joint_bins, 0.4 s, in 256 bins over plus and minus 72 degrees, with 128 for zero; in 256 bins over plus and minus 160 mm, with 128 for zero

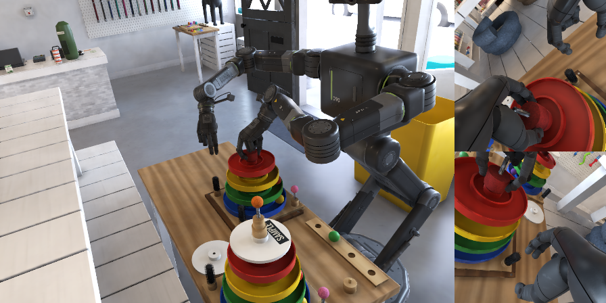R joints 91 64 -98 94 115 -52 -47, 480 -274 203, 0 0 -100, 40 92 0, 49, tips 15 15 124, 23 79 125, 6 79 125, -10 41 66, -21 39 60. L joints 81 1 -87 105 42 -100 94, 400 -113 224, 1 0 -100, -100 7 -1, 36, tips 14 -21 124, 24 -72 125, 6 -72 125, -10 -42 56, -22 -42 51. Torso joints 295. Base. Camera 890 879 845, -33 -81 -48, -90 42 -10

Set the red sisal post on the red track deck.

128 128 128 128 128 128 128 131 128 128 128 128 128 128 128 128 128 128 128 128 128 128 128 130 146 128 133 142 173 68 56 127 132 130 129 126 129 128 126 128 128 128 128 128 128 128 128 128 128 128
